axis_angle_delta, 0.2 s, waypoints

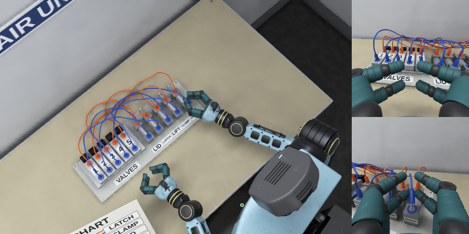R 532 -198 110, 99 13 -1, 12 -99 -4, 12, tips 19 -13 131, 19 15 132, -19 15 131, -19 -10 130. L 476 118 123, 98 -7 -18, -7 -100 0, 16, tips 19 16 109, 19 -16 109, -19 -16 109, -19 16 109. Base. Camera 124 274 1703, 24 -23 -94, -78 -62 -4

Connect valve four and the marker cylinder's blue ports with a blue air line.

right position: -0.4 -0.5 -0.2; rotation: 0.36 0.60 0.71 11.2; thumb: 0.0 0.0 0.0; index: 0.0 0.0 0.0; middle: 0.0 -0.4 -0.1; ring: 0.0 0.4 -0.1
left position: 0.0 0.0 0.0; gripper: 1.6; thumb: 0.0 0.0 0.0; index: 0.0 -0.1 0.0; middle: 0.0 0.0 0.0; ring: 0.0 0.0 0.0
base: 0.0 0.0 0.0
